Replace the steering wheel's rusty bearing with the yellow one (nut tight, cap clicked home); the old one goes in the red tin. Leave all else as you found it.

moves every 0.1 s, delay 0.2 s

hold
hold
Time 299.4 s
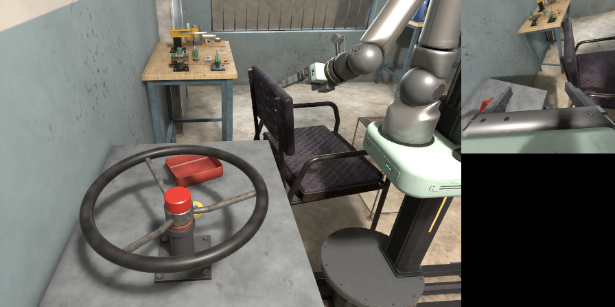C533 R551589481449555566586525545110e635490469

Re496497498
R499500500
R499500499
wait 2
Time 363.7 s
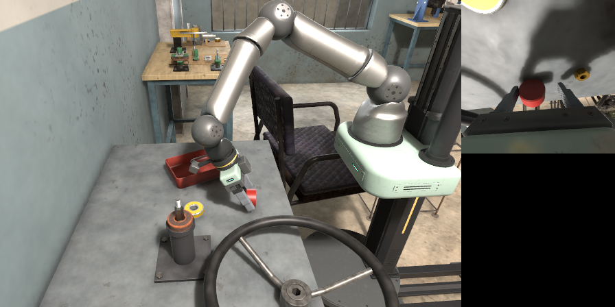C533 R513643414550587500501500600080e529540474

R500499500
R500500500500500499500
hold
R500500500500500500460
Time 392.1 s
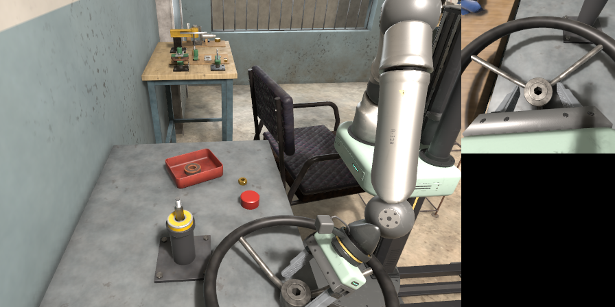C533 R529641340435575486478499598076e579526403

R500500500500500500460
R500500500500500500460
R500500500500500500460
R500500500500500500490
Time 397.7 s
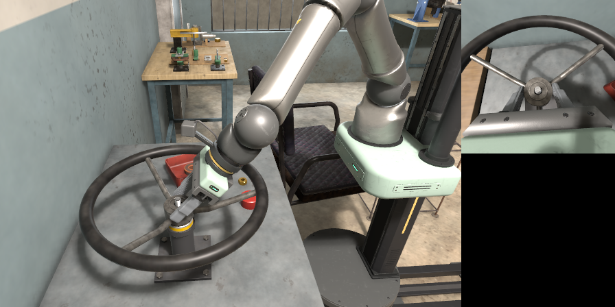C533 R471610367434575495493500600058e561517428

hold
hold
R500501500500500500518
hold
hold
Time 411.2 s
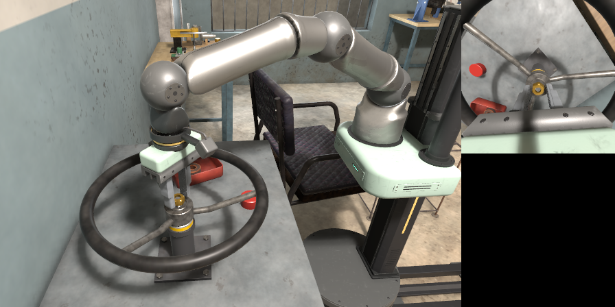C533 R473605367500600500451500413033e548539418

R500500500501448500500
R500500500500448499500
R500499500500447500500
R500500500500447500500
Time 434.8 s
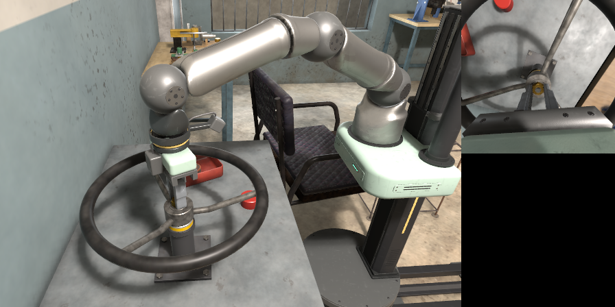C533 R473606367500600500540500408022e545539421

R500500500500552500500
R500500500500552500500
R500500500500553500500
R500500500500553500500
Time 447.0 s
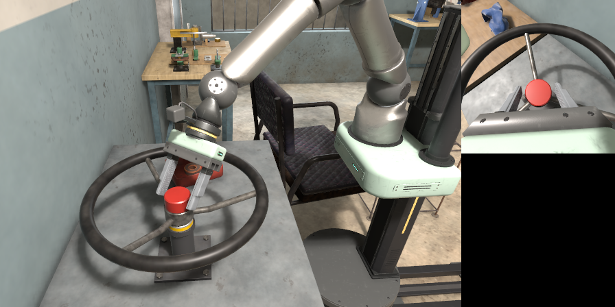C533 R472604366464577447417500556072e561513435

R500493500
R501487501500500500528
R502480503
R505477508
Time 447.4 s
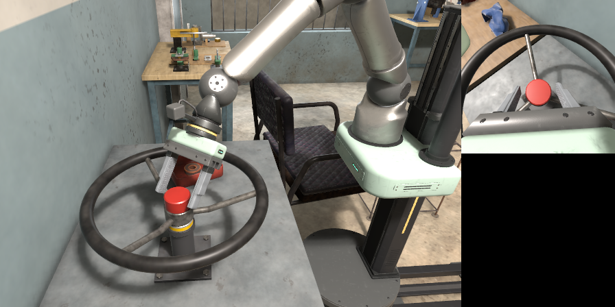C533 R472602366464577448417500556072e563512435

R509478513
R513479519
R515479524
R517479525
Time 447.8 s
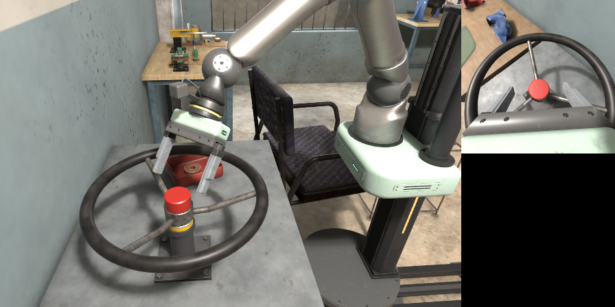C533 R474593369464577448417500556100e567507437

R516480524
R513484519
R508490513500500499500
R504495506
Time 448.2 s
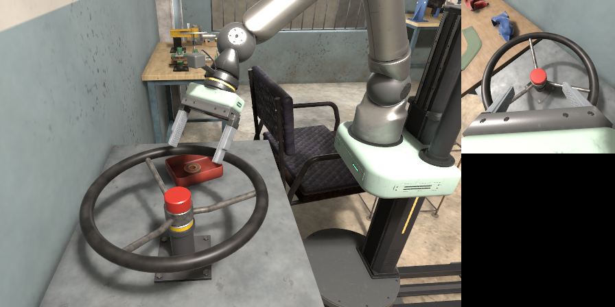C533 R481584380464577447417499556100e577500445

R502498502
hold
hold
hold
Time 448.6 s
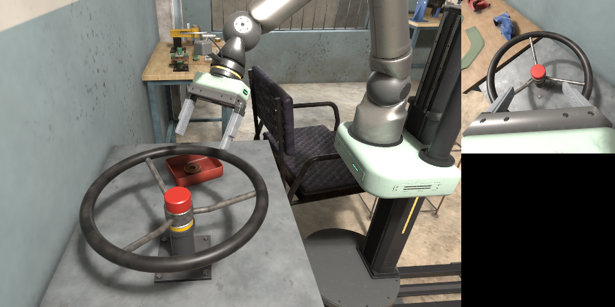C533 R484581383465577447417500556100e580498448

hold
hold
hold
hold
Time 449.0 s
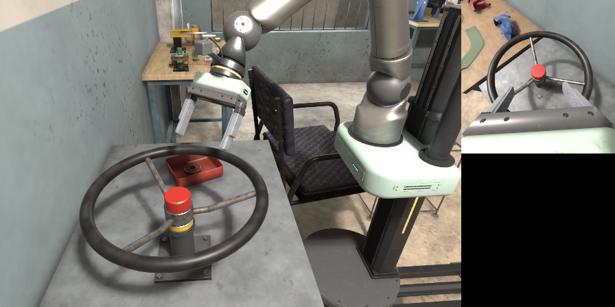C533 R484581383465577447417500556100e580498448

hold
hold
hold
hold
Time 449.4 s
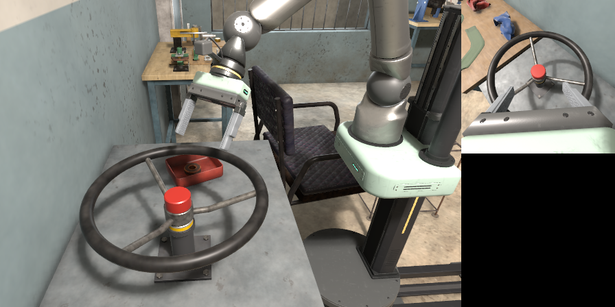C533 R484581383465577447417500556100e580498448

done
